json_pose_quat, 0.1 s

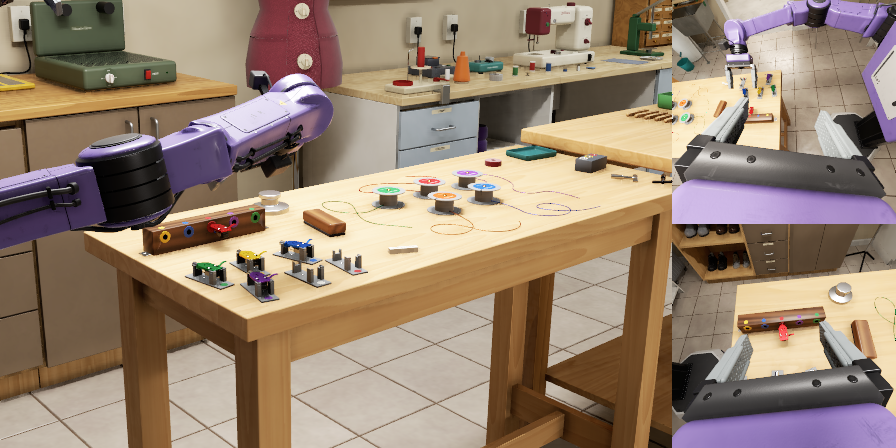R 674 -66 142, 6 81 -59, 99 1 12, 94. L 451 185 371, 10 -81 -58, -94 10 -31, 94. Camera -115 -1246 486, 61 74 -29, 77 -64 1
{"right": {"position": [0.674, -0.066, 0.142], "rotation": [0.283, -0.609, -0.650, -0.356], "gripper": 0.094}, "left": {"position": [0.451, 0.185, 0.371], "rotation": [0.231, 0.540, -0.705, 0.397], "gripper": 0.094}}

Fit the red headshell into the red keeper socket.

{"right": {"position": [0.673, -0.073, 0.149], "rotation": [0.285, -0.608, -0.650, -0.355]}, "left": {"position": [0.452, 0.185, 0.371]}}
